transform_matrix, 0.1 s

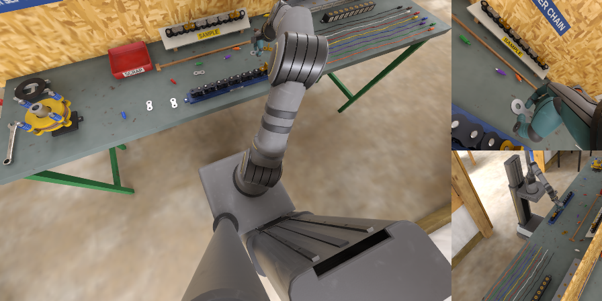R 550 -239 103, 0 0 -100, 98 -18 0, 8, tips 16 24 92, 15 51 92, 5 38 53. Base. Camera -8 137 578, 34 -14 -93, -37 -93 0
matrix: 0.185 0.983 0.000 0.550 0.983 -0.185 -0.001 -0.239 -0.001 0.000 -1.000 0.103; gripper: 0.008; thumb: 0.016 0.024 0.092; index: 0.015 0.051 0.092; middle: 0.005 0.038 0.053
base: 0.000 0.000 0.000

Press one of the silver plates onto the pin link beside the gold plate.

matrix: 0.154 0.988 0.001 0.542 0.988 -0.154 0.013 -0.233 0.013 -0.001 -1.000 0.096; gripper: 0.000; thumb: 0.017 0.033 0.088; index: 0.016 0.043 0.088; middle: 0.005 0.038 0.052
